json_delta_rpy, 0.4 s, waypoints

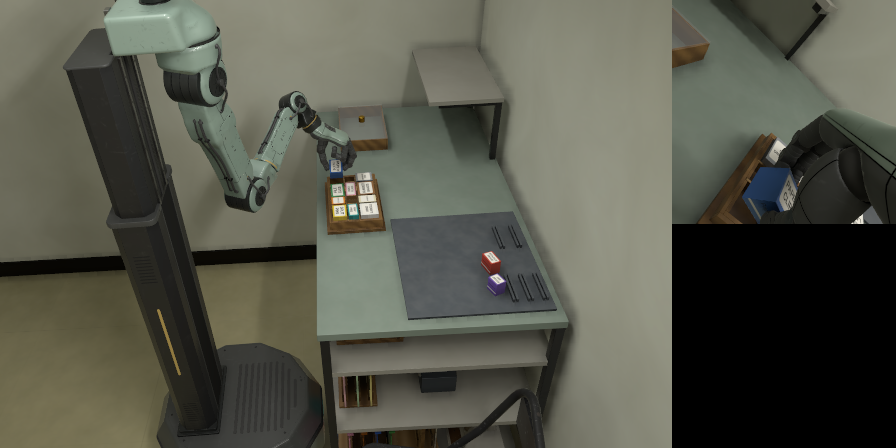R 399 392 108, 0 -9 -100, 100 4 0, 39, tips 20 25 149, 30 84 150, 9 83 150, -14 52 67. Base. Camera 359 -1313 1178, 1 79 -61, 100 -5 -5

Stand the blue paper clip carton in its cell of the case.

{"arm": {"position": {"x": -0.5, "y": 1.0, "z": -2.7}, "rotation": {"roll": -7.0, "pitch": 0.4, "yaw": 0.4}, "grip": 0.21, "thumb": {"thumb_x": 0.8, "thumb_y": 8.8, "thumb_z": -1.2}, "index": {"index_x": -0.3, "index_y": -3.1, "index_z": -0.6}, "middle": {"middle_x": -0.2, "middle_y": -4.8, "middle_z": -1.3}, "ring": {"ring_x": 0.0, "ring_y": 0.0, "ring_z": -0.1}}}
